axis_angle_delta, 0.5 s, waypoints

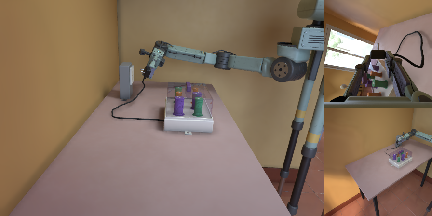R 805 187 172, -14 96 -25, 45 -16 -88, 39. Base. Camera 419 1182 395, 29 -89 -35, -95 -32 3

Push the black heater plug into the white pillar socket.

position: 3.5 -13.9 -3.1; rotation: 0.41 0.71 -0.56 32.1; gripper: 2.6
base: 0.0 0.0 0.0
